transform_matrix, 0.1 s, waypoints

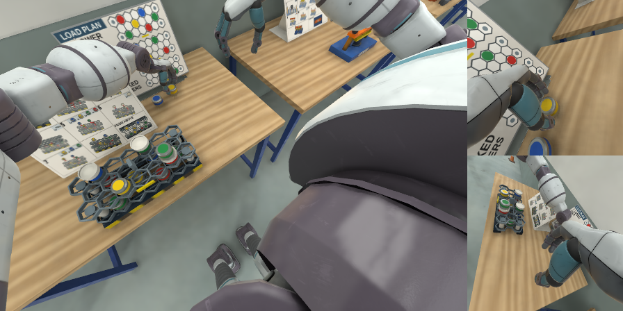R 519 -389 325, 0 -1 -100, 56 83 -1, 67, tips 22 14 153, 34 101 155, 9 102 155. L 844 -208 53, 0 0 -100, -71 70 0, 62, tips 22 -17 153, 34 -99 155, 9 -99 155. Base. Head -38 64. Camera 109 -38 651, 34 -27 -90, -62 -79 0
right matrix: -0.826 0.564 0.001 0.519 0.564 0.826 -0.009 -0.389 -0.006 -0.006 -1.000 0.325; gripper: 0.067; thumb: 0.022 0.014 0.153; index: 0.034 0.101 0.155; middle: 0.009 0.102 0.155
left matrix: -0.704 -0.710 -0.001 0.844 -0.710 0.704 0.002 -0.208 -0.001 0.002 -1.000 0.053; gripper: 0.062; thumb: 0.022 -0.017 0.153; index: 0.034 -0.099 0.155; middle: 0.009 -0.099 0.155
base: 0.000 0.000 0.000
head: -0.667 1.123

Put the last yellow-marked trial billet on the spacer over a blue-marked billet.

right matrix: -0.827 0.562 0.003 0.519 0.562 0.827 -0.010 -0.390 -0.008 -0.007 -1.000 0.326; thumb: 0.021 0.014 0.153; index: 0.034 0.102 0.155; middle: 0.009 0.101 0.155
left matrix: -0.704 -0.711 0.002 0.845 -0.711 0.704 0.002 -0.208 -0.002 0.000 -1.000 0.039; gripper: 0.053; thumb: 0.022 -0.021 0.153; index: 0.034 -0.094 0.155; middle: 0.009 -0.094 0.155
head: -0.662 1.121
